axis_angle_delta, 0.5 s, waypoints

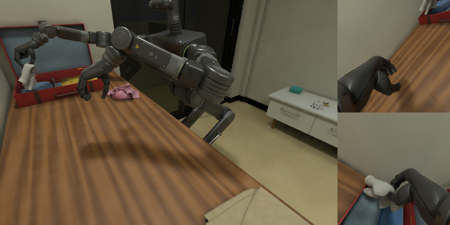R 770 -358 194, 25 0 -97, 97 0 25, 12, tips 17 29 124, 24 58 126, 7 55 125, -10 43 56, -22 42 51. L 548 213 193, 11 -4 -99, -92 37 -11, 34, tips 15 -22 124, 21 -71 126, 4 -71 125, -13 -72 122, -28 -74 109. Base. Camera 650 858 471, -46 -73 -51, -84 54 0

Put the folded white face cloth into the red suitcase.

right position: -3.1 5.4 4.8; rotation: 0.06 -0.04 -1.00 0.4; gripper: 0.0; thumb: -0.1 1.3 -0.4; index: -0.1 -0.8 -0.3; middle: 0.0 -0.6 -0.3; ring: 0.0 0.0 0.0; little: 0.1 -0.1 0.1
left position: -0.6 -0.1 -0.5; rotation: -0.28 -0.34 -0.90 8.4; gripper: 3.5; thumb: 0.0 0.0 0.0; index: 0.0 -0.1 0.0; middle: 0.0 0.0 0.0; ring: 0.0 0.0 0.0; little: 0.0 0.0 0.0
base: 0.0 0.0 0.0
